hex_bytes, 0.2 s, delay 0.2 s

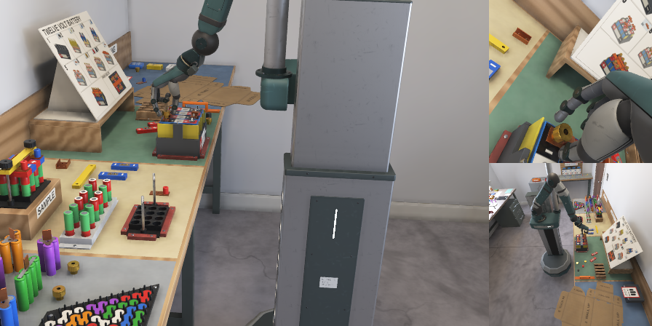R -211 478 1571, 0 100 1, -97 0 24, 9, tips 2 29 125, 29 63 126, 7 44 73. Base. Camera 1431, 1 37 93, 100 -4 0

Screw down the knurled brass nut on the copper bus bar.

800800800800800800FFF84983A7F67E07CC7EC800800800800800800
